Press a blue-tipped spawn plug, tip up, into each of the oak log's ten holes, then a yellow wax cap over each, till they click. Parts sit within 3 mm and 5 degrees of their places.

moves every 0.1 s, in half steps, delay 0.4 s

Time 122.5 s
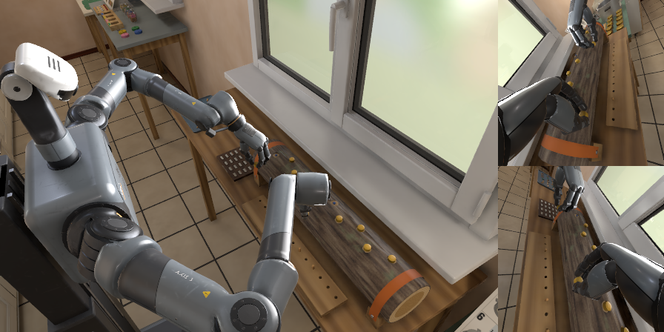C542 R529688412498600500516501599011t516533624i525560625m506560625r487540562e493631309 L492689468503600501411502545011t517467624i525440624m506440625r487460562e389627512

R523520511500502500500 L517518511
R505518503 L504518502
hold
R498500499 L498502499501500498500
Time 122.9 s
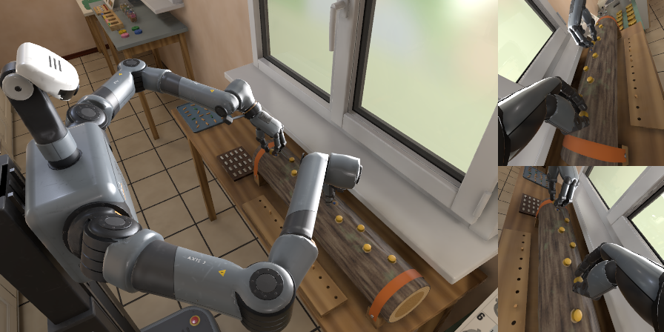C542 R543686419496600499518502598011t516533624i525560625m506560625r487540562e497634320 L504687476504600501410503544011t517467624i525440624m506440625r487460562e395627511

L498500499t501495499r500499499
hold
hold
R500502500 L500500500
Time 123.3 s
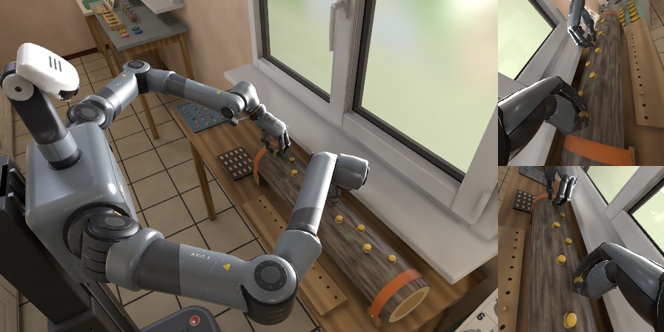C542 R546689420496600499518502598011t516533624i525560625m506560625r487540562e498636323 L506690478505600502410503544011t517467624i525440624m506440625r487460562e397629511

L500502500
R498504499 L500504500
R500504500 L500504500
R500504500
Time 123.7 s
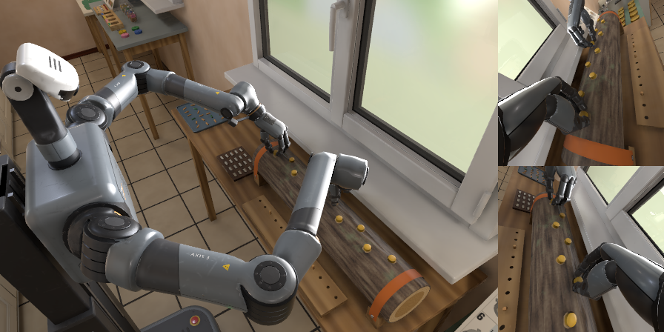C542 R546689420496600499518502598011t516533624i525560625m506560625r487540562e498636323 L506690478505600502410504544011t517467624i525440624m506440625r487459561e397629511

hold
L500500500
hold
Rt500504499r500501499 Lt500496499m500503499
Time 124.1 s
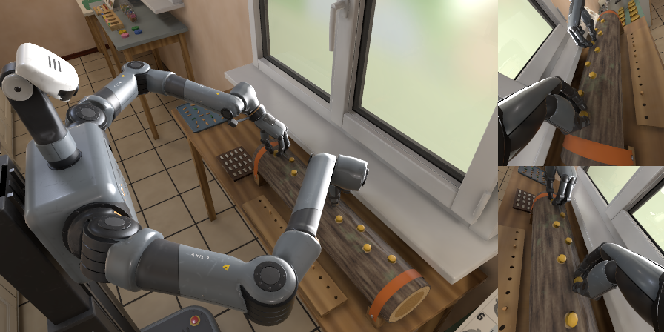C542 R546690420496600499518502598011t516533624i525560625m506560625r487540562e498636323 L506691478505600502410504544011t517467624i525440624m506440625r487459561e397629511

Rt500501500i500499500m500499500r500500499 Lt500499500i500501500m500501500
Rt500499500i500501500m500501500r500499500 Lt500501500i500499500m500499500
Rt500499500i500502500m500502500r500499501 Lt500501500i500498500m500498500
Rt500498500i500503500m500502500 Lt500502500i500497500m500497500
Rt500498500i500503500m500503500 Lt500502500i500497500m500497500
Rt500494500i501505500m500505500 Lt500504500i500496500m500494500r500500501
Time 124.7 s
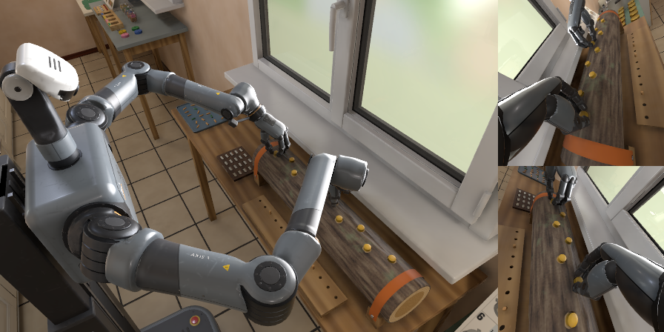C542 R546690420496600499518502598012t516532624i525560625m506561625r487541561e498636323 L506691478505600502410504544012t517468624i525440624m506440625r487459561e397629511

Rt500496500m500503500r500500502 Lm500496500r500501503
Rr500500503 Lr500501504
Rt501500500r500500504 Li500499500r500501504
R500498500 Li500499500r500500503
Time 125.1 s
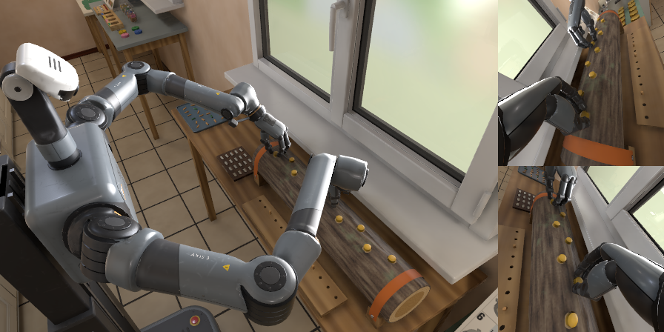C542 R546690420496600499518502598017t516530624i525563625m506564625r487540562e498636323 L506691478505600502410504544017t517470624i525437624m506437625r487459561e397629511

R500490500 L500492500
R500482500501500498500 L500482500
R501480498503502495500 L500478500498500504500
R499482497504502491500e498486486 L500482500496500509500
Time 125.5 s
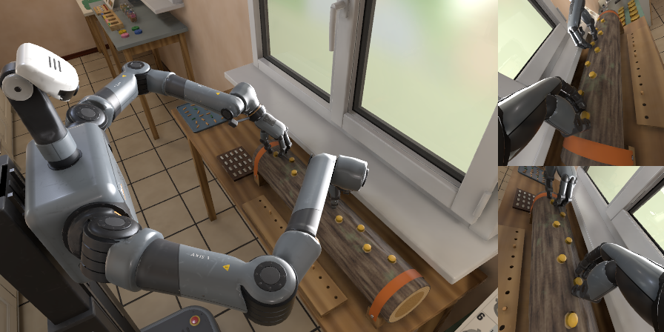C542 R546690420496600499518502598023t517527624i525566625m506566625r487540566e498636323 L506691478505600502410504544022t517473624i525435624m506434625r487460565e397629511

R499490497505500494500 L502490501
hold
R500500500 L500500500
hold
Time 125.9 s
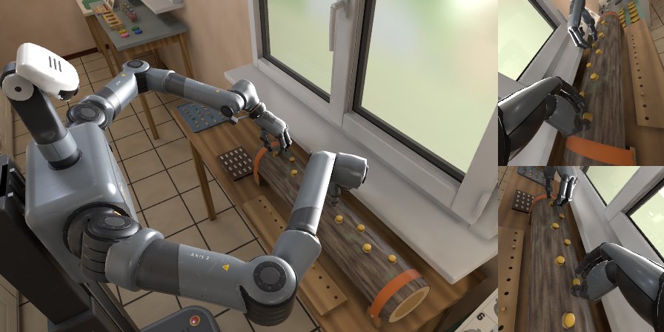C542 R547687420499600500519500598023t517527624i525566625m506566625r487540566e497634321 L506688478503600501410502544023t517473624i525434624m506434625r487460566e398628510

hold
hold
Rt500508500i499494500m500494500 Lt500493499i500504500m500506499
hold
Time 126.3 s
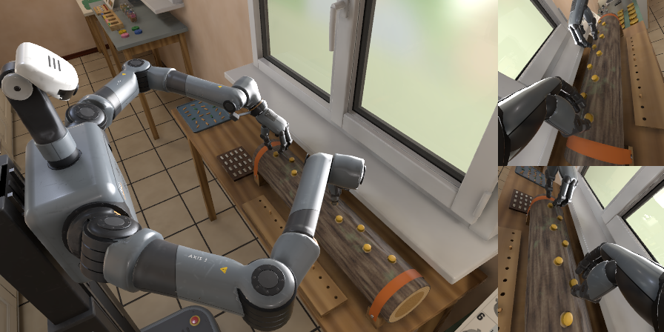C542 R547686420501600502519498598023t517527624i525566625m506566625r487540566e497634320 L506687478501600500410501544023t517473624i525434624m506434625r487460566e398628510

Rt500508499i499493499m500494499 Lt500494500i500504500m500506500
Rt500507499i499493499m500494499 Lt500496500i500504500m500505500
Rt500506500i499494500m500494500 Lt500497500i500504500m500504500
Rt500504500 Lt500496500i500505500m500505500
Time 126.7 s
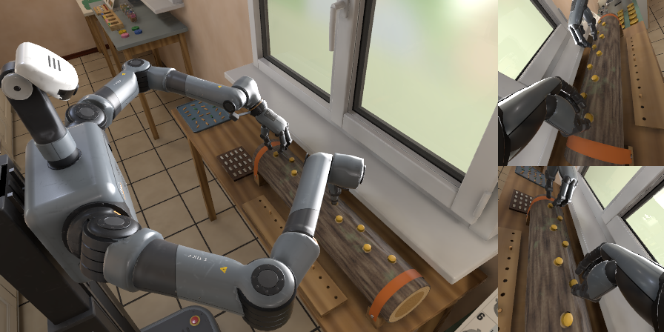C542 R547686420501600502519498598017t517530624i525564625m506563625r487540566e497634320 L506687478501600500410501544018t517470624i525436625m506436625r487460566e398628510

Rt500504500i500495500m500495500 Lt500496500i500505500m500505500
Rt500504499i500497499m500498499 Lt500496500i500505500m500505500
Rt501512495i499493497m500494497r500501498 Lt500496500i500505500m500504500
Rt502522491i499489496m500490495r500500497 Lt500496500i500505500
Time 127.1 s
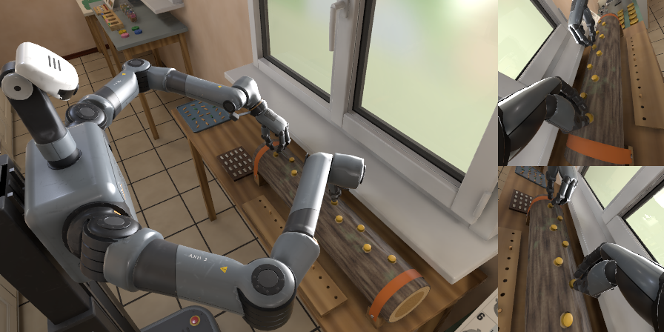C542 R546686420501600502519498598000t517539624i524556625m506555625r487540566e497634320 L506687478501600500410501544006t517464624i525441625m506443624r487460566e398628510

Rt503523490i499488495m500490495r500500497 Lt500494498i500503499m500503499
Rt502514495i499492497m500495498r500500497 Lt501484494i499508497m500508496r500500497
Rt501504499i500496499m500499500r500500497 Lt502481492i499510496m500509495
Rt500499500i500499500m500502501r500500497 Lt501490497i500506498m500504498r500500497
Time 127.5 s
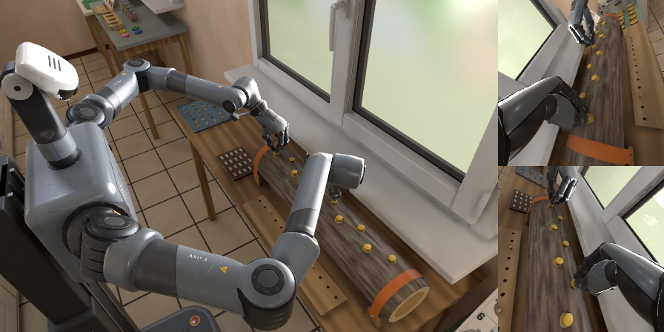C542 R547686420501600502519498598000t517543623i524553624m506552623r487540566e497634320 L506687478501600500410501544000t517460624i524446625m506448625r487460566e398628510

Rt500500499r500500497 Lt501498500i500502499m500500501r500500497
Rt500501499r500501498 Lt500499499m500499500r500500497
Ri500498499r500501500 Lr500500497
Lt500498499m500501499r500499498
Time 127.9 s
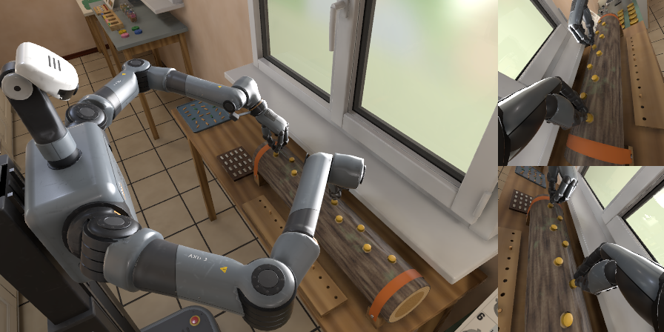C542 R547686420501600502519498598000t517543623i524554625m506551624r487540561e497634320 L506687478501600500410501544000t517457623i524447625m506451623r487460564e398628510

Rm500499500 Lr500499500
Rr500500501
R500502500 L500502500
R500508500 L500508500
R500514500 L500512500
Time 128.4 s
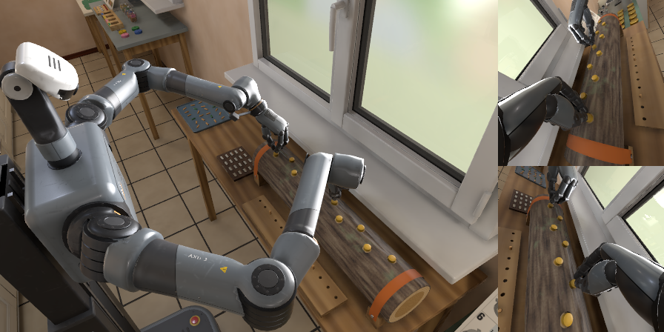C542 R547686420501600502519498598000t516542623i524553625m506551624r487541560e497634320 L506687478501600500410501544000t517459623i524447624m506450624r487459560e398628510

R500514500 L500512500
R500512500t500503500 L500514500
R498514499 L498516499
R498516499 L498516499m500501500
R498520499t501506498i500496499m500499500r500500501 L498520499t501493498i500504499m500502500r500500501
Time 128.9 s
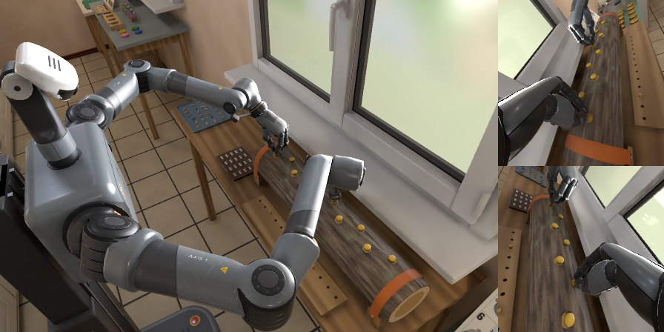C542 R547688420501600502519498598000t516542623i524553625m506551624r487541561e497634320 L506689478501600500410501544000t517459623i524447624m506450624r487459561e398628510

R500520500 L500522500r500501502
hold
R498510499r500500501 L500512500
R499494497 L501494498
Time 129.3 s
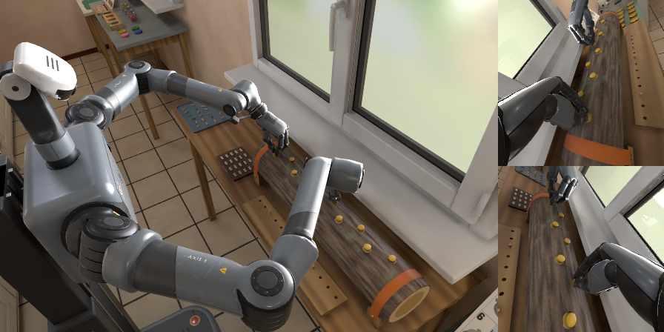C542 R547689420502600502519497598000t516542623i524553625m506550623r487541561e497635321 L507690478502600500410502544000t517459623i524447624m506451623r487459561e399629510

R501480480 L514482489
R502474454499504502500t501507498i500496498m500498499 L535474475499502502500
R499480437500506500500t501508498i500495498 L547480463500506500500t501493498
R501494434500506500500t501509497m500497498 L551492460500508500500t501492497i500505498m500503498
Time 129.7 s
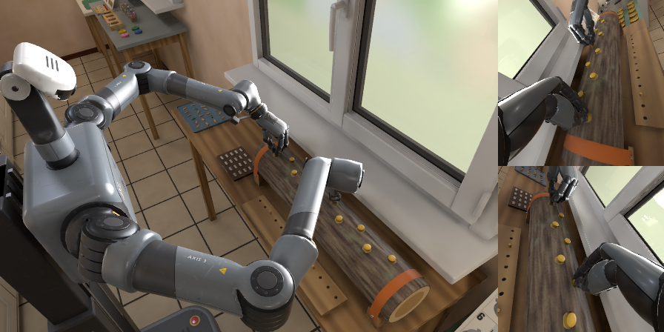C542 R547689420501600502519498598000t516543623i524553625m506551623r487541562e497635321 L507690478502600500410502544000t517459623i524448625m506451624r487460563e399629510

R503506448499506502500t502509497i500494498r500500499 L542506469500506500500t501491497r500499499e543504481
R502514472499506502500t502510496i499493498m500496498 L526516484500506500500t501490497i500506498m500504498
R500518491500504500500t502511496i499492497 L511518496500506500500t501489496m500504498
R498516499t501504499i500496499m500499500r500500497 L502514501t501492497i500505498m500503498r500500497
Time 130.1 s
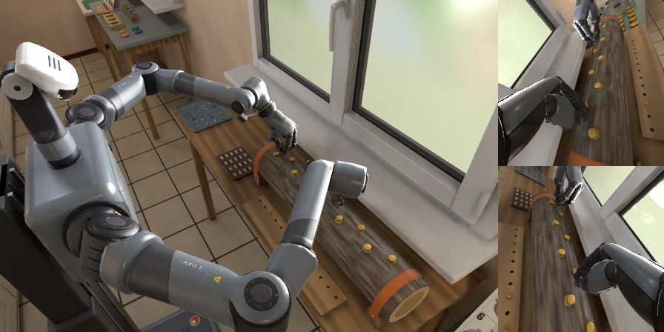C542 R547685408501600501522498597000t516543623i524553625m506551624r487541562e494632311 L515686471501600500412501547000t517458623i524448625m506451624r487460563e408630507

R498512499t500501499i500498499m500500501 L499512502t501498499i500502499m500500499r500500497
R499514497r500500499 L500514500t500499499m500499500r500500499
R499518497t501505498i500496498m500499499r500500501 L500518500t501495498i500503499m500502500r500500501
R500520500t501508498i500495498m500498499r500500502 L500522500i500504499r500500503
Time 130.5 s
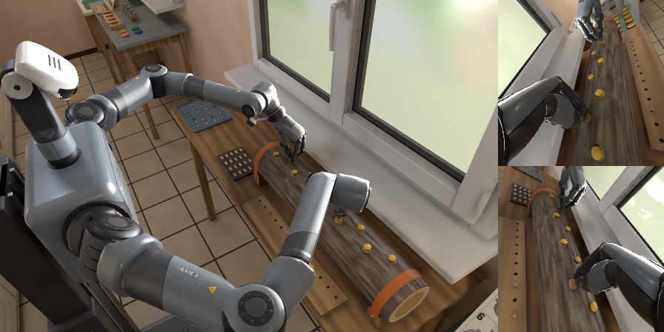C542 R547688405501600501525499597000t517544623i524553625m506551624r487541561e492632308 L519689469500600500413500550000t517457623i524447625m506451624r487459562e413631505

R500522500t501507499r500500502 L499522502m500502500
Rt501507498m500499500r500500502 L497522501
R500512500 L497512501
R503494499 L498494499r500501501
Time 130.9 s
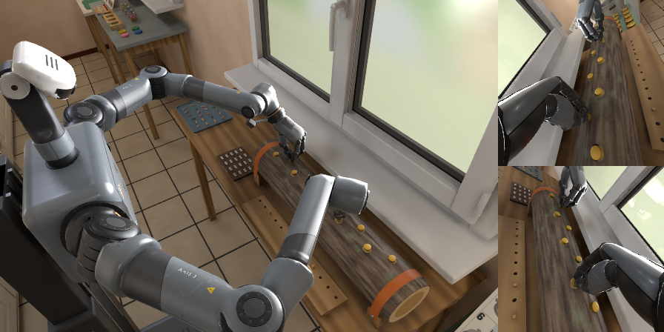C542 R547689405502600502525498597000t516542623i524553625m506550623r487541560e492633308 L519690469502600500413502550000t517459623i524448625m506452623r487459561e413632504

R516480490 L500482482
R537474474500502500500m500498499 L501474456500502500500t501493498m500501499
R547480463500504500500t501507498m500497499 L499478437500506500500t501492498i500504498m500502499
R549494459t502508497i500494498e503492504 L501492434500506500500t501491498i500505498r500500499
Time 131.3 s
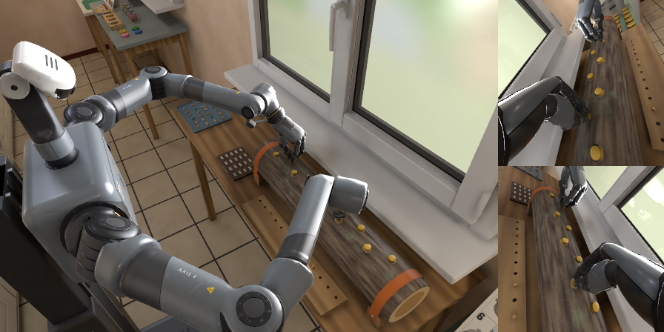C542 R547689404501600501525499597000t516543623i524553625m506551624r487541562e492633308 L519690469501600500413501550000t517458623i524448625m506451624r487459562e413632504

R541506471500504500500t502509497m500496498 L503506448500506500500t501490497m500503498r500499499e518498491
R528514485500504500500t502510496i499493498r500500499 L503516470500506500500i499506498
R512516495t502511496m500496498 L501516489t501491497m500503498
R503514499500502500500t501508497i500494498m500497499r500500497 L497516496500502500500t501497499i500503499m500501500r500500497
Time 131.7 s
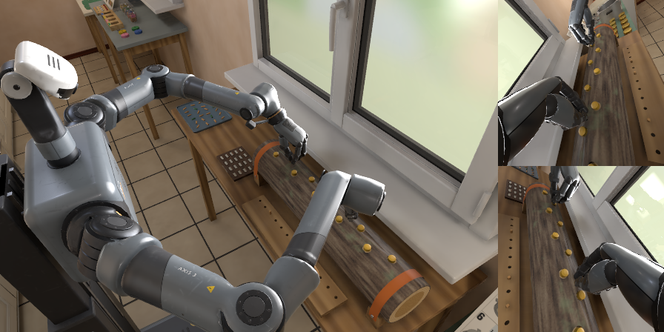C542 R556685398501600501527498596000t516543623i524553625m506551624r487541562e492631308 L519686458501600500415501553000t517458623i524447625m506451624r487460563e416631503

R498512499t500502499i500498499m500501500 L498512499t500498499m500500501r500500498
R498514499t500501499r500500499 L498514499t500499499i500502499r500500499
R500516500r500500501 L498518499t501494498i500505498m500502499r500500502
R500520500t501506498i500496499m500499500r500500502 L500522500t501488496i499507498m500505498
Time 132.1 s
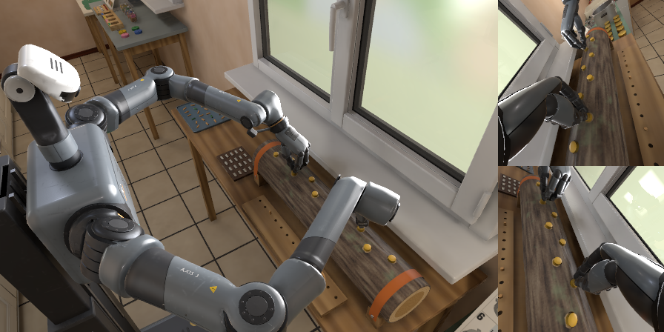C542 R560688395501600501529499596000t516544623i524553625m506550624r487541561e493632309 L520689454500600500417500555000t517457623i524447625m506450624r487459561e418632502

R500522500r500500502 L499522502t501493498i500504499m500502500
hold
R501510498m500499500r500500501 L500512500r500500501
R500492496 L502494501
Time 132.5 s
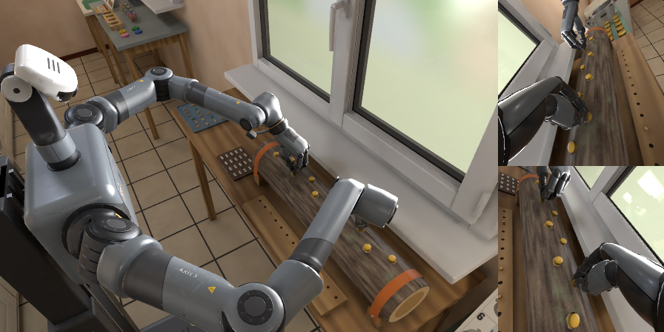C542 R560689396502600502530498596000t516542623i524553625m506550623r487541561e493633309 L520690453502600500417501555000t517459623i524448625m506452623r487459561e418632502

R501480480i500496498r500500501 L513482491499502502500
R502474454500504500500 L536476476498504499500t500495499i500503499m500499500
R499482437500506500500t501507498i500495498m500498499e482474464 L548480461500504500500m500500499r500501501
R501494434502506501500t501508498m500497499 L549492459500504500500i500504499
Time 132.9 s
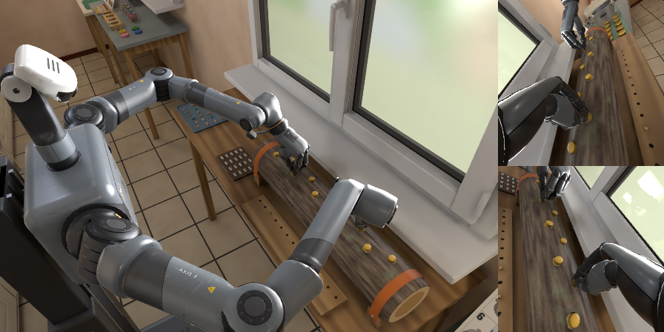C542 R560689395501600502529498596000t516543623i524553625m506551623r487541562e493633309 L520690453501600500417501555000t517458623i524448625m506452624r487459562e418632502

R503506448502506501500t502509497i500494498r500500499 L542506469500506500500t501495498
R503516470499506502500t502510497m500496499 L527516486500506500500t501495498
R501516489t502511496i499493497m500496498 L511518496501504498500t501494498
R498512499t501503499i500497499m500499500r500500497 L502514501t501493498i500505498m500502499r500499498
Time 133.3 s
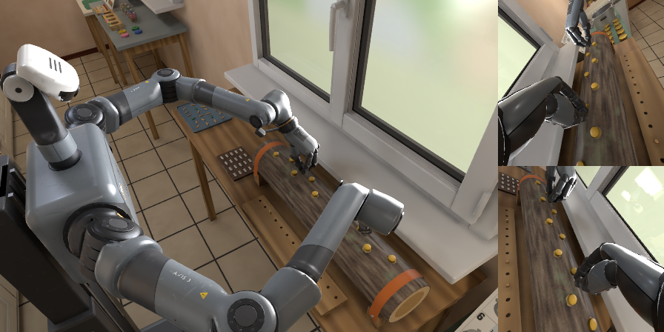C542 R560685386501600501532498595000t516543623i524553625m506551624r487541563e490629303 L527686448500600499418501558000t517458624i524447625m506450624r487459563e424632497

R497512501t500501499i500498499m500501500r500500498 L498512499t500497499i500503499m500499500
R498514499500502500500r500500499 L498514499t500498499m500499500r500500499
R501518498t500503499r500500501 L500518500t501493498i500505498m500503499r500500501
R501520498t501506498i500496499m500499500r500500502 L500522500t501493498
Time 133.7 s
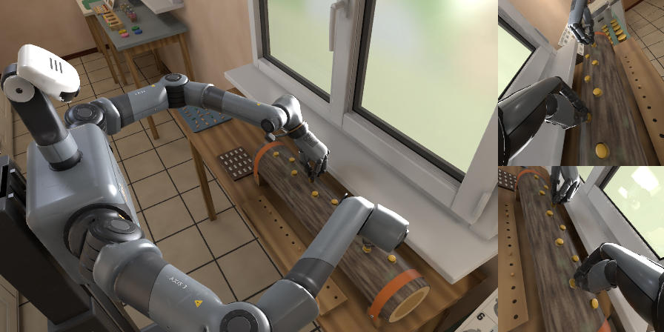C542 R561688380500600501535499594000t516544623i524553625m506550624r487541562e487628299 L533689445501600500420501560000t517458623i524447625m506450624r487460564e430634492

R500522500 L499522502
Ri500495499m500498500r500500502 L499522502
hold
hold
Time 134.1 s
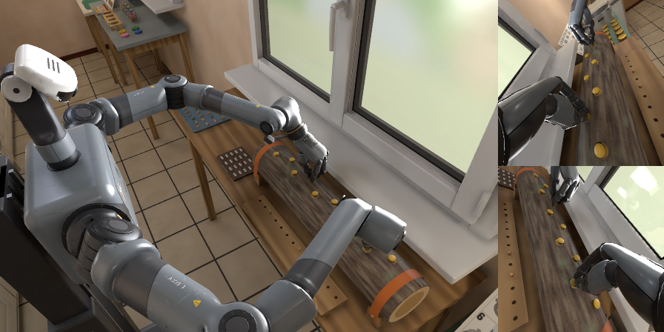C542 R560689380502600502536498593000t516542623i524553625m506551623r487541561e487629299 L533690444502600500420502560000t517458624i524448625m506451623r487459563e430635492

R501504498 L500504500e500494500
R507486495 L501488494e502482501
R528478480t501507498 L502478470499502502500t501496499i500503499m500499500
R543476467t501508498i500495498m500498499 L500474445500504500500m500500499r500500501
R549484464500502500500t502509498 L499482433500506500500t501495498i500504498
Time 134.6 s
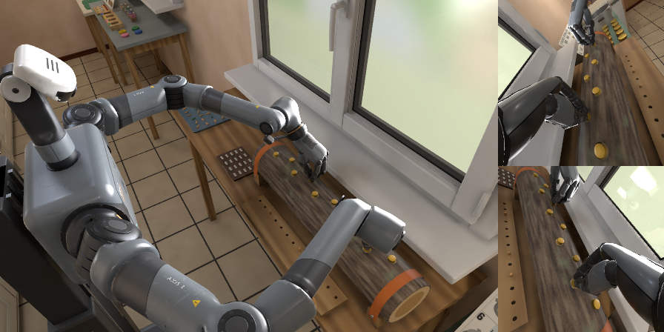C542 R560689380502600502536498593000t516542623i524552625m506550623r487541563e487629299 L532690444502600500420502560000t517458624i524447625m506451623r487459563e430634492

R545498466t502509497r500500499 L500498440500506500500t501493498i500505498m500502499
R534512476500502500500t501508498 L503512462500508500500t501492497i500506498m500503499
R519518489500502500500t501507498 L503518481t501488496i499508497m500505498r500500499
R506516496498502499500t501505498i500495498m500498499r500500498 L498516495500504500500t501490496i499507497m500504498r500500498
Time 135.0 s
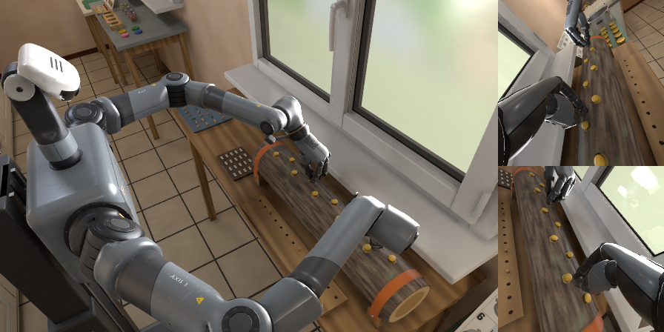C542 R567685375501600501536499593000t516543623i524552625m506550624r487541563e489629302 L533686437501600500422501562000t517458624i524447625m506450624r487459563e433632489

R500512500t501501499i500497499m500500501r500500499 L496514498t500496499i500504499m500501500r500500497
R497512501t500501499i500498499m500501500r500500501 L498514499t500499499i500502499m500499500
R500516500t500502499m500499500r500499502 L500514500t500498499i500503499m500502500r500500499
R500520500t500504499 L500518500t501494498i500504499m500503500r500500501
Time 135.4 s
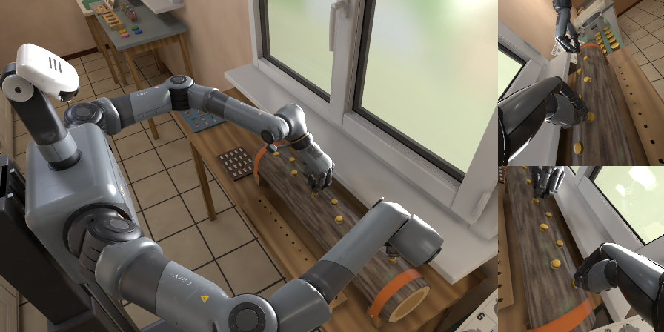C542 R573687371500600501538499593000t516543624i524553625m506551624r487541562e490631304 L533689429501600500424500565000t517457623i524447625m506451624r487459563e436634486

R498522499t501507498i500496499m500499500 L500522500t501493498i500505498m500503500
L499522502
R498518499t501508498i500495499m500499500 L499518502r500500501
R500506500 L499506502
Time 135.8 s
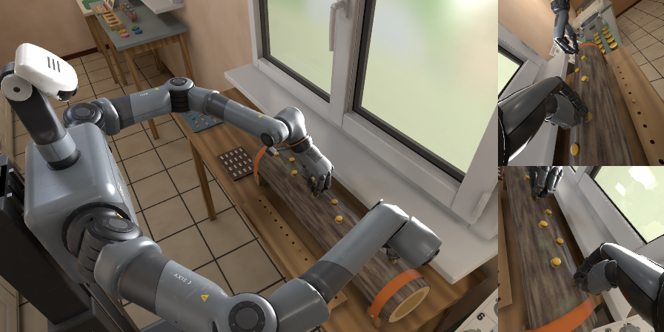C542 R573689371502600501538498592000t516542623i524553625m506550623r487541562e490632304 L533690429502600500425501566000t516458623i524447625m506451623r487459561e436635486

R500490500 L499490502
R500470500t501504498i500497498m500499500 L499470502
R498456499t501503499i500497499m500499500r500500501 L499456502t501495498i500504499m500500499r500500501
R496468498t501504499r500500502 L496468500t501494498e498480504
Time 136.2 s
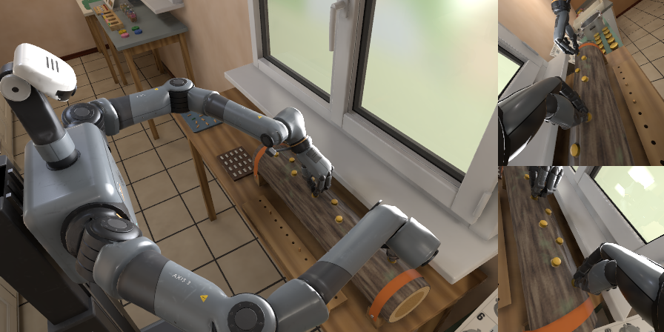C542 R573689371502600501538498592000t516542623i524552625m506550623r487540563e490632304 L533690429502600500425502566000t517458624i524448625m506452623r487459562e436635486

R498486499t501509497i500494498m500497498r500500501 Lt501493498i500505499m500501499
Rt501507498i500495498m500498499 Lt501490497i499506498m500503499r500500499
Rt501506498
Rt501508497i500495498m500497499r500500499 Lt501493498i500505498m500502499
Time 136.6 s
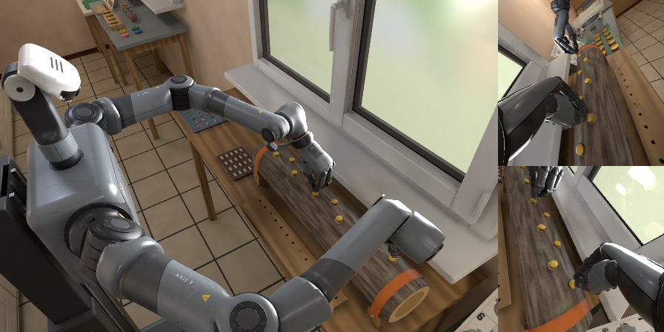C542 R573683371501600501538499593000t516542623i524553625m506550624r487540563e490630303 L533684429501600500425501566000t517458623i524447625m506451624r487459563e435631487

Rt501506498m500498499r500500497 Lt500498499i500503499m500499500r500500498
Rt501502499i500497499m500499500 L498498499t500499500i500502499r500501500
Ri500498499m500500499r500501499 Lt500499499r500500501
Rt500502499m500500499r500500501 Lt500498499r500500502
